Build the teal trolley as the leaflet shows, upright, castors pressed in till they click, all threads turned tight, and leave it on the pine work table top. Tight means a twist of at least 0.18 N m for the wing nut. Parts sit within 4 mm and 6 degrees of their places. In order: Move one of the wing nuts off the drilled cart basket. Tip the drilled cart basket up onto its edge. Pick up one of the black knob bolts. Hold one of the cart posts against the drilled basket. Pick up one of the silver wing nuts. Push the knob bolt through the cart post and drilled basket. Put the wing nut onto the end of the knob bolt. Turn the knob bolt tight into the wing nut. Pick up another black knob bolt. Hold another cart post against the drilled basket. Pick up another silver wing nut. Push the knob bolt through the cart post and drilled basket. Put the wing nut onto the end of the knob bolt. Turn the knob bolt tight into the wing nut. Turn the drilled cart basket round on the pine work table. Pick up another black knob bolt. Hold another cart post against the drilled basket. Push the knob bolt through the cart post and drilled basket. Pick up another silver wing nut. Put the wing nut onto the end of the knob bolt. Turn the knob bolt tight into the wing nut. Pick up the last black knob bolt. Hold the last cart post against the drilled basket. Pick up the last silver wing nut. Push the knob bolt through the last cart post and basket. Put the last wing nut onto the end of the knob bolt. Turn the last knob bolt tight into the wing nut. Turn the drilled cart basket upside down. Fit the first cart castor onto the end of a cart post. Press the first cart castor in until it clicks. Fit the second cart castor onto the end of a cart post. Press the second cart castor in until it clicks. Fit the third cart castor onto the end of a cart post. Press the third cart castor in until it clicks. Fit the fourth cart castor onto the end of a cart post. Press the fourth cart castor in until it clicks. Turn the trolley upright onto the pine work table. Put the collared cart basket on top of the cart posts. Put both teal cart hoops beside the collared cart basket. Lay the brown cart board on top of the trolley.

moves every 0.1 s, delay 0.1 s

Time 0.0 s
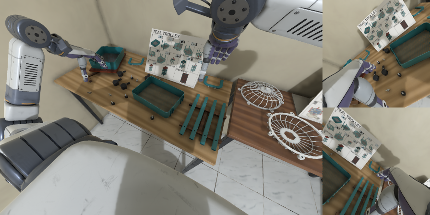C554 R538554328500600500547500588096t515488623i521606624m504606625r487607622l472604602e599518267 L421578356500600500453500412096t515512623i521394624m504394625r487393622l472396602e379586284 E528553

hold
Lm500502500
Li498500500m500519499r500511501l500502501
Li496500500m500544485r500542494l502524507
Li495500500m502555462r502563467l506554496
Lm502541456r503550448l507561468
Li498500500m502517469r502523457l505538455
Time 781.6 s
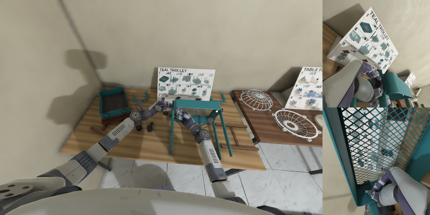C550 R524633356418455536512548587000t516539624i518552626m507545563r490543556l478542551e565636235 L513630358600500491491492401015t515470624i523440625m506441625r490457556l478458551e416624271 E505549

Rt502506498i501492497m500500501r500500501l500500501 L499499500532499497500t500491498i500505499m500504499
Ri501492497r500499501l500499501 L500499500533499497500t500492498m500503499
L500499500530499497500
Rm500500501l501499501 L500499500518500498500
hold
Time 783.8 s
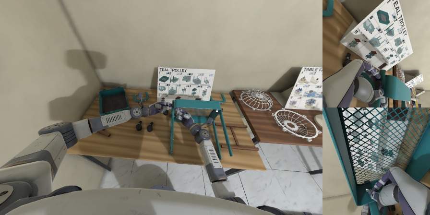C550 R524633356418455536512548587000t517539624i516552626m507545565r490542557l479541552e565637235 L513629358600499493493446416026t515474625i523433625m506432626r490460564l479461558e400595295 E505549

L500501500463500504500i500499500
L500501500456501504500
L501500501448501504500
L501500500446501505500
L502499500447501504500i500501500
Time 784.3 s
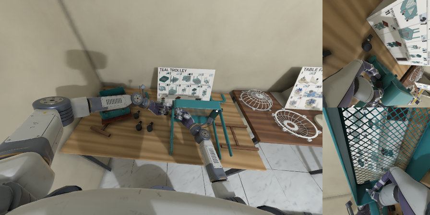C550 R524633356418455536512548587000t517539624i516552626m507545565r490542557l479541552e565637235 L513630359600499493498402479027t515474625i523432625m506432626r490460566l479461559e405576307 E505549

L502498500447501504500e539514512
L502499499449501503500e545527508
L501501498457501503500e544526504
L501501498469501502500
L502501498485501500500
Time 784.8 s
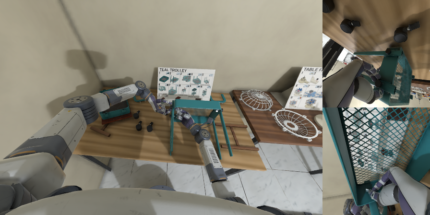C550 R524633356418455536512548587000t517539624i516552626m507545565r490542557l479541552e565636235 L513630359600501493505425566026t515474625i523433625m506432626r490460566l479461559e424583312 E505549

L501501499495500499500
hold
L500500500
Lt500494500i500505500m500505500
hold
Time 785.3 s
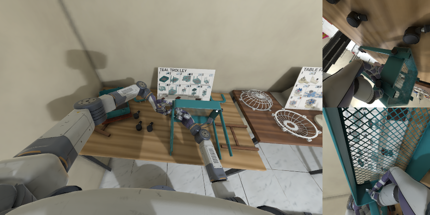C550 R524633356418455536512548587000t517539624i516552626m507545565r490542557l479541552e565637235 L513630359600500493506435576026t515474625i523433625m506432626r490460566l479461559e429585313 E505549

Lt500494500i500505500m500506500
Lt500494500m500506500
Lt500498500i500501500m500501500
Lt501494498i500503499m500502499
Lt501489496i499505498m500504497r500500497l500499498
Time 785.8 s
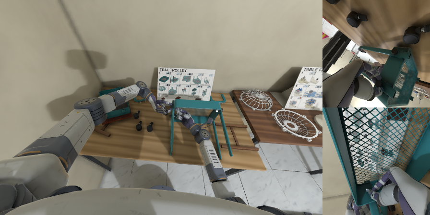C550 R524633356418455536512548587000t517539624i516552626m507545565r490542557l479541552e565637235 L513630359600500492506435576017t515469625i524437626m506438626r490460566l479461559e429585313 E505549

Lt501487496i499506498m500506497l501500497
Lr500500497l501499497
Lr500500497l501499497
Lr500500497
Lr500500497l500500498
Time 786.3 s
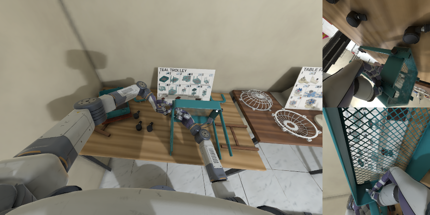C550 R524633356418455536512548587000t517539624i516552626m507545565r490542557l479541552e565637235 L513630359600500493506435576015t515468625i524438625m507438625r490460561l479460555e429585313 E505549

L500500500505500500500r500500497l500500498
L500500500517500499500
L499500500531500497500r500499497l500499498
L499501500544500496500
L499500500551500496500
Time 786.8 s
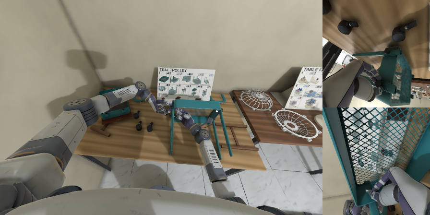C550 R524633356418455536512548587000t516539624i516552626m507545565r490542557l479541552e565636235 L513630359600500492503409541015t515468625i524438625m507439625r490459557l479459552e417584309 E505549

L499500500553500496500
L499500501553499496500r499499499l500499499
L499500501554499496500
Rt501506498i502491497r500500501 L500500500551499496500
Rt501508498i502489497r499500500 L500500501543499496500e490515485
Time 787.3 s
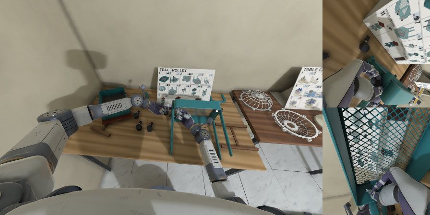C550 R524633356418455536512548587000t516539624i516553626m507545565r490542558l479541552e565637235 L513630358600500492496416446015t516468625i524438625m507439625r490458556l478458551e401590299 E505549

Rt501506498i501490497m500500499r499501499l500501499 L500500501537499496500
Rt501505499l500501500 L501499500534500497500
Rt502506498i502489496 L501499500531500497500
Rt502509497i502488495 L501499500528500497500
Rt502511496i502487495l500500499 L501499500527500497500
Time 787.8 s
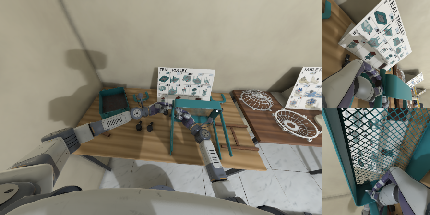C550 R524633356418455536512548587000t516539624i517552626m507545564r489543557l478542552e565636235 L513630358600500491492463407015t516468625i523438625m507439625r490458556l478458551e405610283 E505549

Rt502512496i503485494m500500499r500500499 L501499500528499497500
Rt502513496i503484494 L500499500529499497500
Ri503483493 L500500500530500497500t499488496m500504498r500499500
Rt502511496 L500500500532499497500
L500500500533499497500
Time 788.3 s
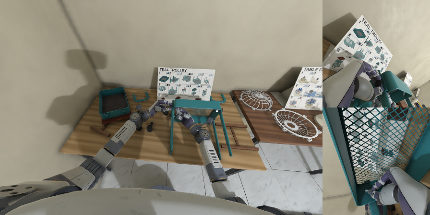C550 R524633356418455536512548587000t517541624i519553626m507545563r490543556l478542551e565636235 L513630358600500491491511401015t516468625i524438625m506439625r490458556l478458551e425630266 E505549

L500499501532500497500
L500499501523500497500t497489496
L500499501510499499500
L500498500503500500500
Lt495488497m500503499
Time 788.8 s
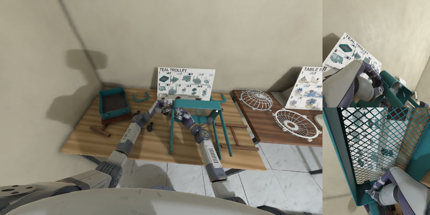C550 R524633356418455536512548587000t517540624i520553626m507545563r490543556l478541551e565636235 L513630358600500493494547412015t517468624i524438625m506439625r490457556l478458551e443632264 E505549

Rt503512496i500483493
Lt496489497
Lt498495498i500502499m500502499
Lt501500500i500499500m500500499
L500500501491500501500t501502500i500497500m500497500
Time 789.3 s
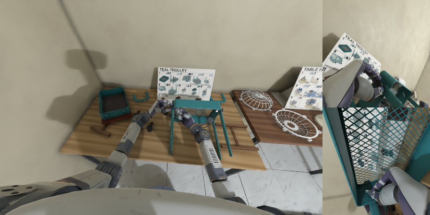C550 R524633356418455536512548587000t516540624i517552626m507545563r490543556l478541551e565636235 L513630358600500492493548412016t517469625i524438625m506439625r490457556l478458551e443632265 E505549

Rt504512496i502485494 L500500500478500502500t501504500i500495500m500495500e473499495
Rt504510497i502486495 L500499499470500502500e454494502
Rt502506498i501491497 L501499499467500503500m500498500
Rt502505498i502492497m500500501 L501500500466500503500m500499500r500500501l500500501e438473527
Rr500500501l501500501 L501500500468500503500t499500499r500501502
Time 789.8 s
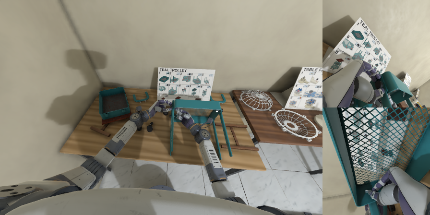C550 R524633356418455536512548587000t516539625i517552626m507545563r490543556l478541551e565637235 L513630359600500492492503400025t517473624i524433625m506434625r490457556l478458551e426630266 E505549

Rt502508498 L501500499471500502500
Ri500494498m500500501 L501500499474500502500l500501501
Rt502511497i500493497 L501501499474501502500
Rt502513496i501490496m500500499r500500499 L500501499471501503500t500500501i500499501e483435547
Rt503514495i502488495l500500499 L500502499468501503500l501500500
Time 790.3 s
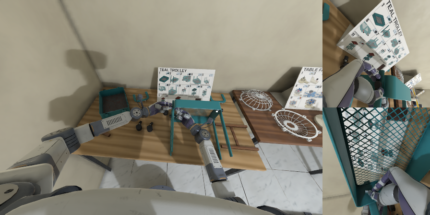C550 R524633356418455536512548587000t516538625i517551625m507545564r490543557l479541552e565636235 L513629358600499492493453412025t516473624i524434625m506433625r490458558l478459552e402603289 E505549

Rt503512496i502490496 L500502500465501504500
Rt503513495i502489496 L500501500465501504500r500500501l501500501e506461524
Rt503514495i502488495 L500500500467500504500r500500503l500500502
Rt503515495i502487495 L500499499475500502500t499500500r500500504l500500503
Rt503514495i502489495 L501500499489501501500l500500503
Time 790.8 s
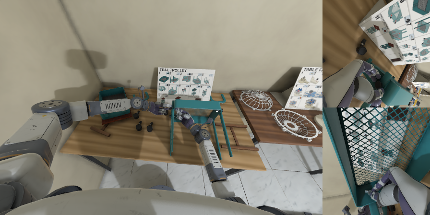C550 R524633356418455536512548587000t516538625i517551625m507545563r490543556l478541551e565637235 L513630359600500493497411455025t516473625i524433626m506433625r490458560l478459554e402580304 E505549

Rt503512496i502490496r500501499 Lr500500502
Rt503511496i501492497 L500499500r500500502l500500502
Rt503512496i501490496 L500499500500500500500r500500502
Rt504514495i502489495 Lr500500502
Rt503516495i502488495 Ll500500501
Lt499494500i500506500m500504501r500501502l501502502
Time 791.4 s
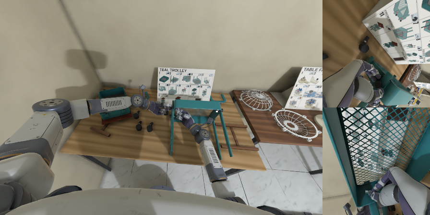C550 R524633356418455536512548587000t516538624i517550625m507545563r490543556l478541551e565636235 L513630358600500492497408461025t516473625i524433626m506433625r490458564l478459557e403579305 E505549

Rt504516495
L499501500i500507500m500505500r500501501
Rt504510497i502490496 L499501500t500500499i500507499m500506499
Rt502505498i501493497 Li500507499m500506499
Rt502506498m500500501r500499501l500500501 Lt500494499i500502499m500501499
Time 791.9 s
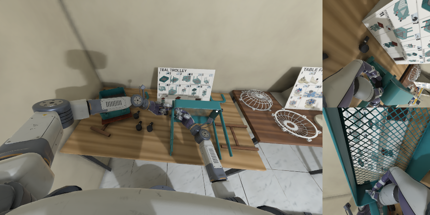C550 R524633356418455536512548587000t516539625i517552626m507545563r490543556l478541551e565637235 L513630358600500492497408460017t515472625i524441626m507439626r490460566l479461559e402579305 E505549

Ri501493498 Lt500488498i499502499m500502499r500500498l500500499
Rm500500502r500499502l501500501 Lt501484496i499504498m499503498r500500497l501500497
Li499506498m499505498r500500497
Lm500506497r500500497l501499497
Lr500500497
Li498506498r500500497l500500498
